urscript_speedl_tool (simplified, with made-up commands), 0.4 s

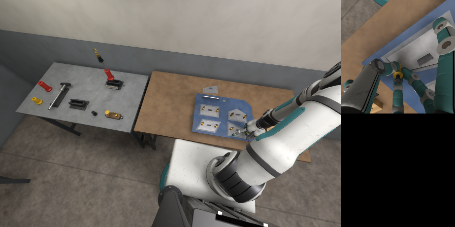R 509 861 279, 0 100 0, 18 0 98, 6, tips 0 -9 146, 89 -29 145, 6 9 146, -8 10 147, -95 -31 143. Base. Camera 923, 0 90 44, 100 0 0

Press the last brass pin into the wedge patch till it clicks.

speedl(in_tool([0.001, -0.001, 0.023, 0.00, 0.00, 0.00]), a=5)
rq_move(214)
set_thumb([0.000, 0.000, 0.000])
set_index([0.000, 0.000, 0.000])
set_middle([0.000, 0.000, 0.000])
set_ring([0.000, 0.000, 0.000])
set_little([0.000, 0.000, 0.000])
set_base([0.000, 0.000, 0.000])
